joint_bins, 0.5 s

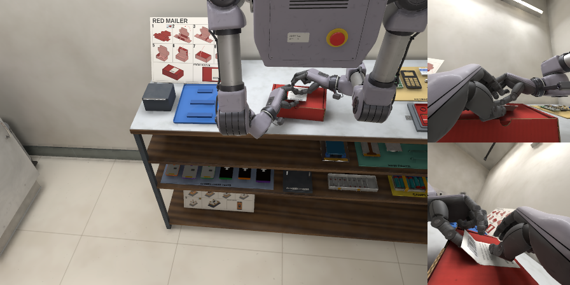R joints -10 -3 91 83 -73 -83, 343 7 88, 7 75 -66, 37 60 71, 18, tips 19 32 124, 22 65 126, 5 65 125, -11 40 66, -27 38 60. L joints -30 -4 86 136 -53 -110, 281 6 96, 55 -76 -34, -67 -15 -73, 21, tips 10 -25 125, 22 -61 126, 5 -62 125, -11 -40 66, -27 -38 59. Torso joints 638. Base. Camera -856 71 987, 68 18 -71, 16 -98 -9

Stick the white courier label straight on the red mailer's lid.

129 128 127 128 128 128 133 125 126 127 128 128 128 128 128 128 128 128 128 128 128 128 103 157 169 131 128 135 125 127 137 127 129 114 128 128 114 128 128 128 128 128 128 128 128 128 128 128
